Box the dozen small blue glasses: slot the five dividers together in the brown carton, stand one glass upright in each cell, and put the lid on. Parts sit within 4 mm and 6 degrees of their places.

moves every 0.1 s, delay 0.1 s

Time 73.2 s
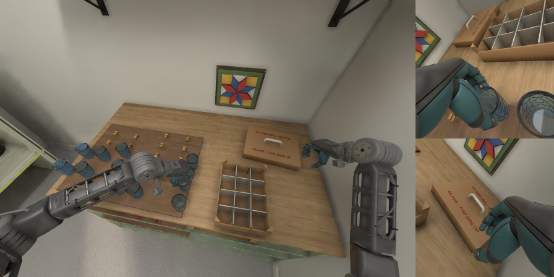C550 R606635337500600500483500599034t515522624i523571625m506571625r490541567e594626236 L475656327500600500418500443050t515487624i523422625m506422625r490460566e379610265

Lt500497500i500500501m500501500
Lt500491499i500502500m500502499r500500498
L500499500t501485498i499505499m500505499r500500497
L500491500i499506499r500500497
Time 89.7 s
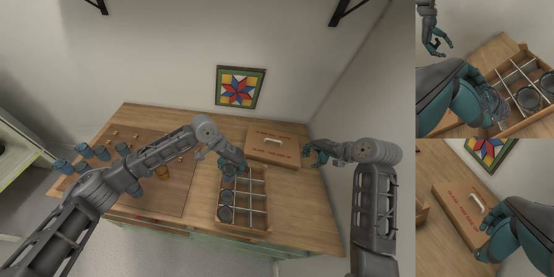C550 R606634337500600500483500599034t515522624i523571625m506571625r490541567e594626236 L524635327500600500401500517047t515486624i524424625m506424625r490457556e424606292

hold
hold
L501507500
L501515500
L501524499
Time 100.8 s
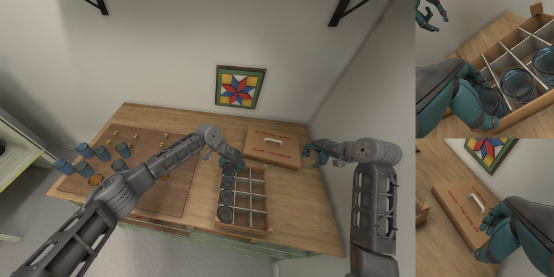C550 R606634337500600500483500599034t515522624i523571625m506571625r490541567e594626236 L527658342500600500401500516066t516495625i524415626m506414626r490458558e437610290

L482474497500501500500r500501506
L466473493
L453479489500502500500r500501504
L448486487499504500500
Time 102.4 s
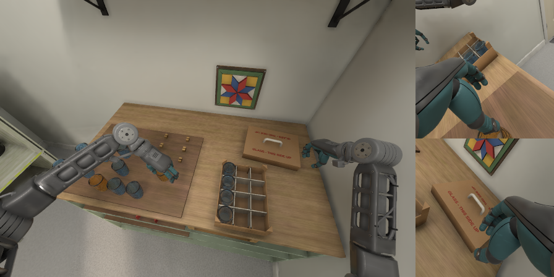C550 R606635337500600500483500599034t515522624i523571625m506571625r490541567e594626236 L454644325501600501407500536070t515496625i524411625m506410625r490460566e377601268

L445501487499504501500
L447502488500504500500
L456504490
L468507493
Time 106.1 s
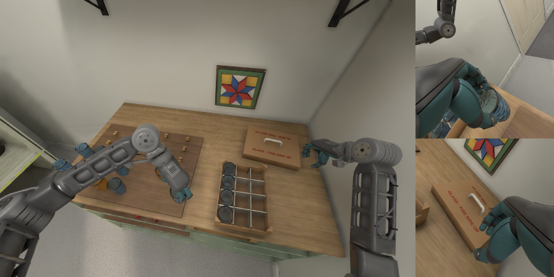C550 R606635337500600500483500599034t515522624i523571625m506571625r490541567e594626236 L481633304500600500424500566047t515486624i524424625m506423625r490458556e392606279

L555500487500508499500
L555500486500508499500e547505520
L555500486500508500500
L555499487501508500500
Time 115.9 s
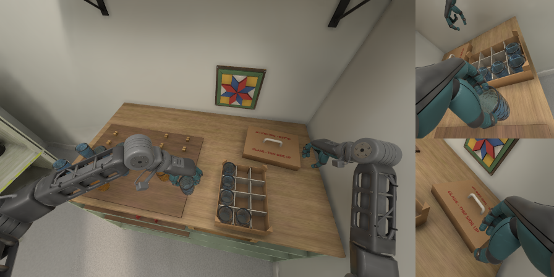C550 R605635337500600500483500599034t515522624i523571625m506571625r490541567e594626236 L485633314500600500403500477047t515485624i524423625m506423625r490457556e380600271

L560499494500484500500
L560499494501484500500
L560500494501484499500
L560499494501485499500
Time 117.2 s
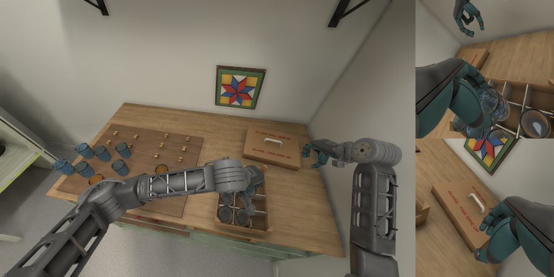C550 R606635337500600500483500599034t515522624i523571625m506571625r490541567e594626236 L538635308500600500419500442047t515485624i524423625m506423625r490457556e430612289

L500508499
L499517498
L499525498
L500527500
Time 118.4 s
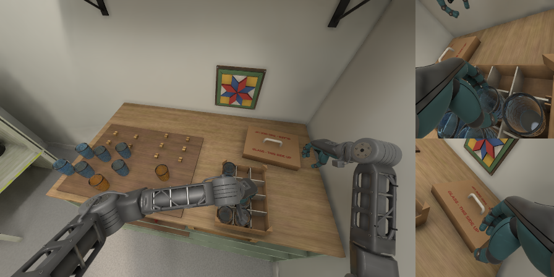C550 R606635337500600500483500599034t515522624i523571625m506571625r490541567e594626236 L537658308500600500419500442047t515485624i524423625m506423625r490457556e428621283

hold
L500501500t501489499i499505500m500506499
L500502500t500496500i500502500m500502500
L500502500t500501500i500499500m500499500
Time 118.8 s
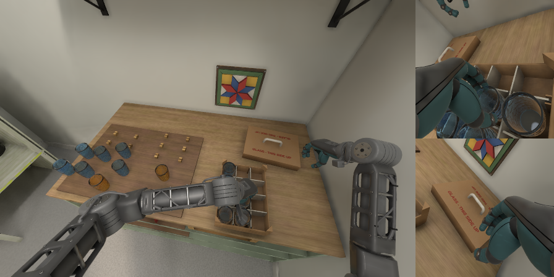C550 R606635337500600500483500599034t515522624i523571625m506571625r490541567e594626236 L537658308500600500419500442048t515486624i524422625m506423625r490457556e428621283

Lt500503500i500497500m500497500
Lt500505500i500495500m500495500
L500499499t500510500i500489500m500488500r500502504
L499491500t500508500i500491500m500491500r500503506
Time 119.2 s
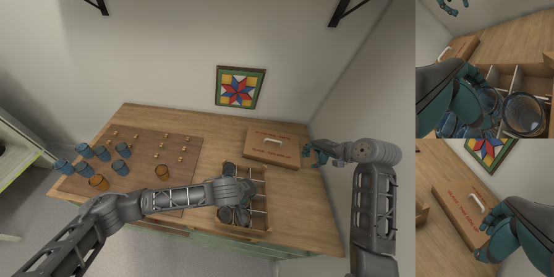C550 R606635337500600500483500599034t515522624i523571625m506571625r490541567e594626236 L537659308500600500419500442060t515491624i524416626m507416625r490458556e428621283

L495482502r500502508e495491506
L480475506t500501500i500499500e482487507
L464474510500501500500r500500504
L451480513500503500500
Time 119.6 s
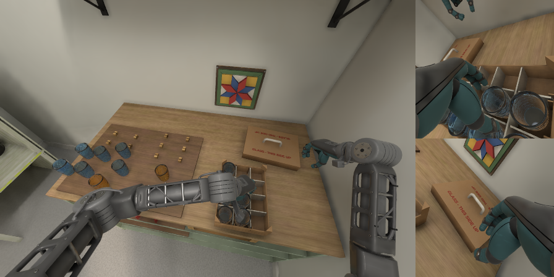C550 R606635337500600500483500599034t515522624i523571625m506571625r490541567e594626236 L530650310500600500418500442070t515496624i524411625m507411625r490460564e421617285

L447486514500505500500
L445491515499506500500
L445493515499507500500
L444495515499507501500
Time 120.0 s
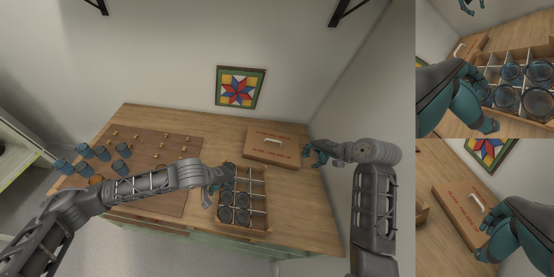C550 R606635337500600500483500599034t515522624i523571625m506571625r490541567e594626236 L508645316500600500414500449070t515496624i524411625m507411625r490460566e401611281

L445496515500507501500
L445498515500507500500
L445499515500507500500
L444499516499507500500
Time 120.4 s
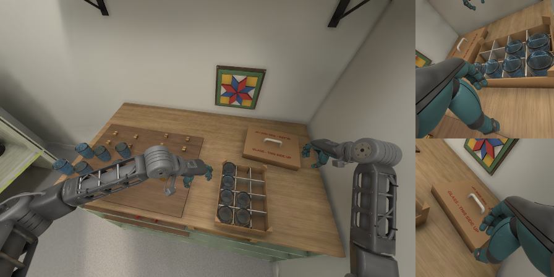C550 R606635337500600500483500599034t515522624i523571625m506571625r490541567e594626236 L489644321500600500410500457070t515496624i524411625m507411625r490460566e387605275

L444500516499508500500
L444500516500508500500
L445500515500507500500
L444501515500507501500
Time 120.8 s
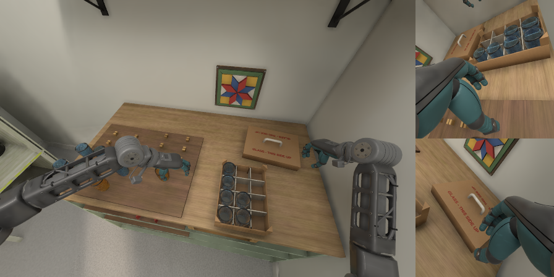C550 R606635337500600500483500599034t515522624i523571625m506571625r490541567e594626236 L466644327501600500406501466070t515496624i524411625m507411625r490460566e374597266

L445501515500508501500
L445501516500508500500
L445501515499507500500
L444501515500507500500e492487492
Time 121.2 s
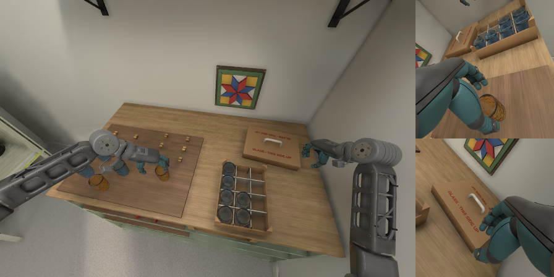C550 R606635337500600500483500599034t515522624i523571625m506571625r490541567e594626236 L441644334501600500403501477070t515496624i524411625m507411625r490460566e366590258

L444500515500508501500
L444500516500508501500
L445500516500507500500
L445501515500506500500
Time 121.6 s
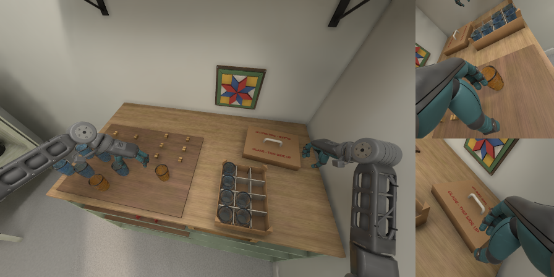C550 R606635337500600500483500599034t515522624i523571625m506571625r490541567e594626236 L419644340501600500401501487070t515496624i524411625m507411625r490460566e364587257

L446502515500505501500
L456505512
L468507509
L483505505
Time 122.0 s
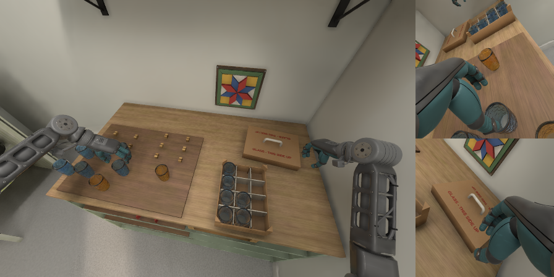C550 R606635337500600500483500599034t515522624i523571625m506571625r490541567e594626236 L400645344500600500400501492070t515496624i524411625m507411625r490460566e366588258

hold
L500500500500500500500
L501500500
hold
L500505500t500495500i500505500m500505500
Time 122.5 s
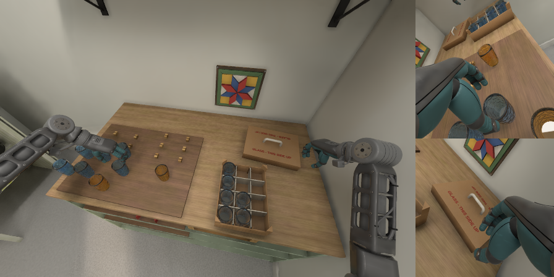C550 R606635337500600500483500599034t515522624i523571625m506571625r490541567e594626236 L399646345500600500400500492070t515496624i524411625m507411625r490460566e366589259

L500513500
L501520499t500495500m500505500
L501521499t500496500i500505500m500505500
L500517500t500496500i500505500m500505500
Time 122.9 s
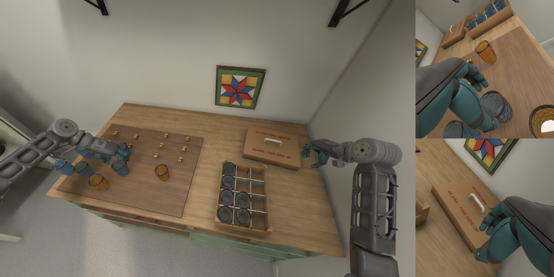C550 R606635337500600500483500599034t515522624i523571625m506571625r490541567e594626236 L399651345500600500400500492060t515491624i524416625m506416625r490460566e367590259

L499512500t500496500i500505500m500505500
L500507500t500496500i500505500m500505500
Lt500496500i500505500m500505500
Lt500501500i500505500m500501500
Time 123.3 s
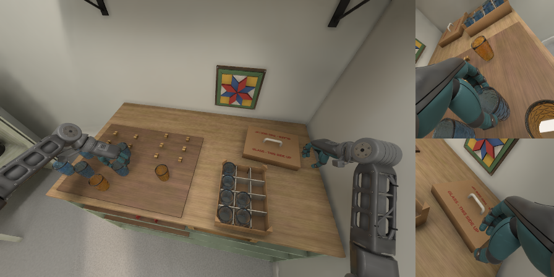C550 R606635337500600500483500599034t515522624i523571625m506571625r490541567e594626236 L399656345500600500400500492050t515487624i524422626m506422625r490460566e367592259

Lt500497500i500501500m500501500
Lt501490499i500503499m500503499r500499498
Lt501484498i499505499m500506498r500500497
L500495500t501485498i499506499m500507498r500500497
L501485500t501485498i499508499m500508498r500500497
L508472500r500500497
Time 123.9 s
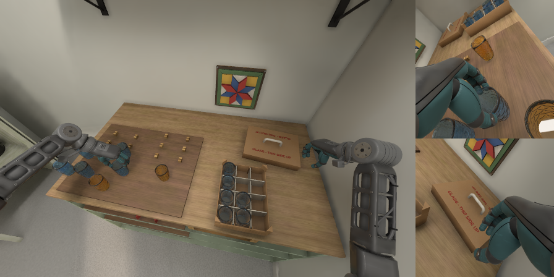C550 R606635337500600500483500599034t515522624i523571625m506571625r490541567e594626236 L399655345500600500400500492047t515485624i524423625m507423625r490460563e367592259

L519461498r500500497e494484496
L532459495500499500500r500499497
L544464493500497500500
L552473492500495500500
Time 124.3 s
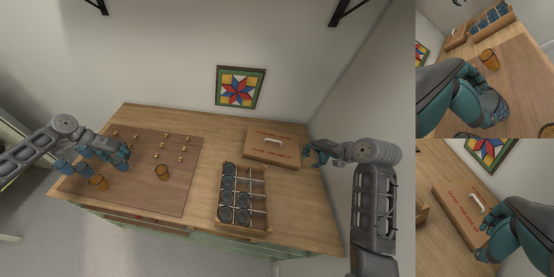C550 R605635337500600500483500599034t515522624i523571625m506571625r490541567e594626236 L408640343500600500400500491047t515485624i524423625m507423625r490459559e365586258

L557480491500494500500r500499498
L558485491500493499500
L559488492500493499500
L559491492500492499500r500499499
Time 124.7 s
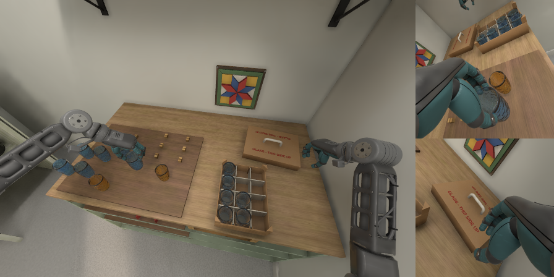C550 R606635337500600500483500599034t515522624i523571625m506571625r490541567e594626236 L431632340500600500402500482047t515485624i524423625m507423625r490458557e366587260

L560493491500492500500
L560495490500492500500e515509518
L560496491500493500500e518508521
L559497491500493499500e522512522
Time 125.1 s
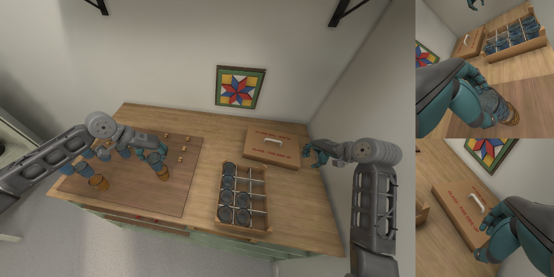C550 R606635337500600500483500599034t515522624i523571625m506571625r490541567e594626236 L455630337500600500404500472047t515485624i524423625m507423625r490457556e373591268

L559498491500493499500e525513523
L560500491500492500500e530514525
L560499491501492500500
L560499491501492500500
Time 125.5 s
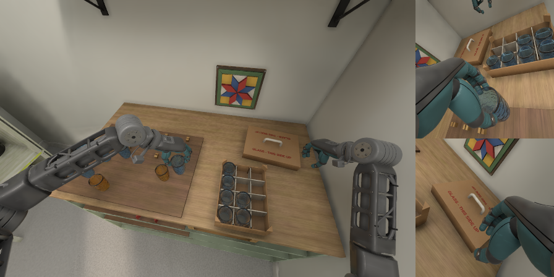C550 R606635337500600500483500599034t515522624i523571625m506571625r490541567e594626236 L476629334500600500407500463047t515485624i524423625m507423625r490457556e381595275

L560499491500493499500
L560499491500493499500
L559500491500492500500
L559499492501492500500
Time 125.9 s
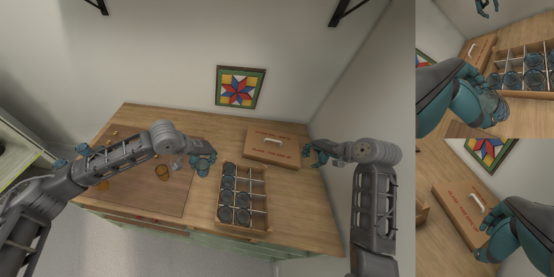C550 R606635337500600500483500599034t515522624i523571625m506571625r490541567e594626236 L503629330500600500412500453047t515485624i524423625m507423625r490457556e402601287

L560499491501493500500
L560500491501493499500e553502514
L559502491500494499500e553500511
L550508493500496500500e545501506
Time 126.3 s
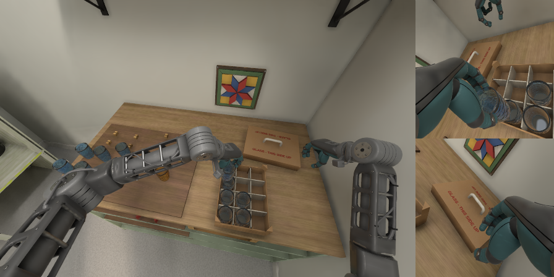C550 R606635337500600500483500599034t515522624i523571625m506571625r490541567e594626236 L527630326500600500417500444047t515485624i524423625m507423625r490457556e424602293

L535516495
L519517497
L507511499
hold
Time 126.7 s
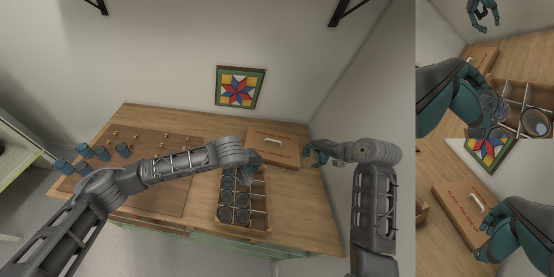C550 R606635337500600500483500599034t515522624i523571625m506571625r490541567e594626236 L540635324499600500419499442047t515485624i524423625m507423625r490457556e432604293

hold
hold
L501507499
L501514499
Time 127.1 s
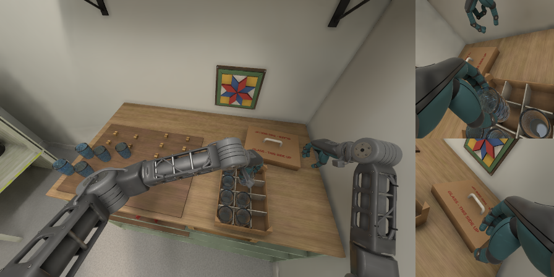C550 R606635337500600500483500599034t515522624i523571625m506571625r490541567e594626236 L540635324500600500419500442047t515485624i524423625m507423625r490457556e433605293

L501523499
L501526500
L500529500
L500529500
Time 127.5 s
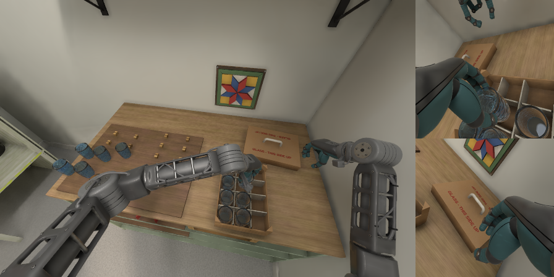C550 R605635337500600500483500599034t515522624i523571625m506571625r490541567e594626236 L541645324500600500419500442047t515485624i524423625m507423625r490457556e433609291

L500527500
L500523500
L501517500
L500513500
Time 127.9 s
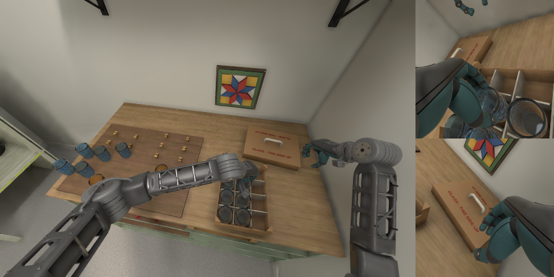C550 R606635337500600500483500599034t515522624i523571625m506571625r490541567e594626236 L541655324500600500419500442047t515485624i524423625m507423625r490457556e433613289

hold
L500502500
Lt500485498m499507499
hold
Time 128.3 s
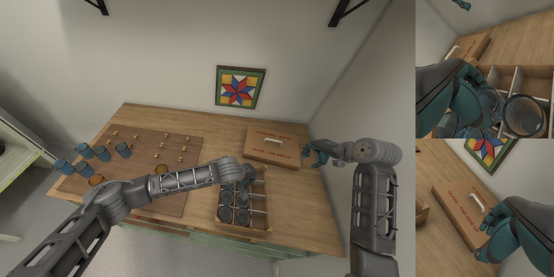C550 R606635337500600500483500599034t515522624i523571625m506571625r490541567e594626236 L541658324500600500419500442047t515485624i524423625m507423625r490457556e433614288

hold
L500501500t500492499i500504499m500504499
Lt501500500i501500500m501500500
L500501500t500502500i500498500m501498500
